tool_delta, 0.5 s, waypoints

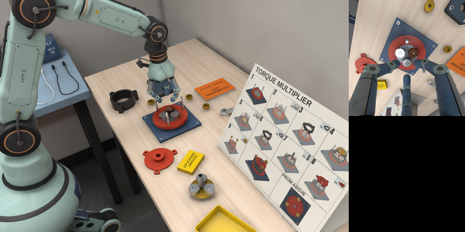R -121 670 963, 1 100 0, 89 -1 45, 35, tips 0 -26 147, 22 13 147, -22 13 147. Base. Camera 791, -8 62 78, 99 14 0

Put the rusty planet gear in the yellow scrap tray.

R517510519500500506501t500500500i500500500m500500500 B499500500
